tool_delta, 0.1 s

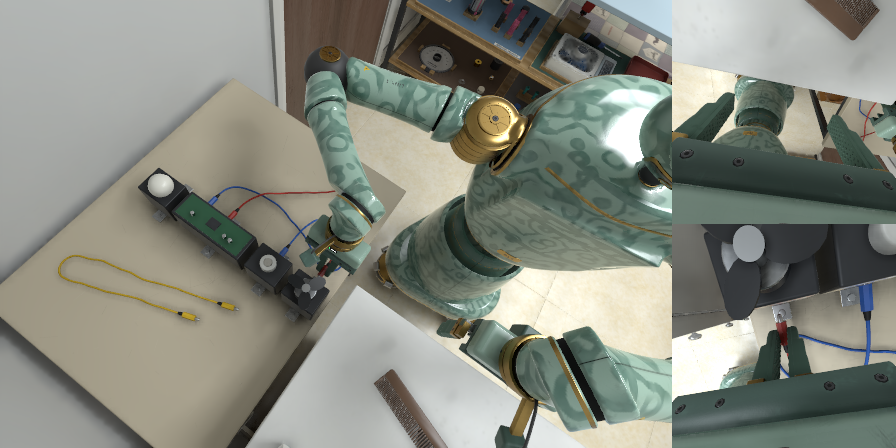R 59 726 193, -16 96 -22, -82 -1 57, 10. L 270 533 18, 6 99 12, -81 -2 58, 110. Base. Camera 775, 10 92 37, 99 -11 0

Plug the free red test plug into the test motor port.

R506501502500500500490 L500500500 B500500500
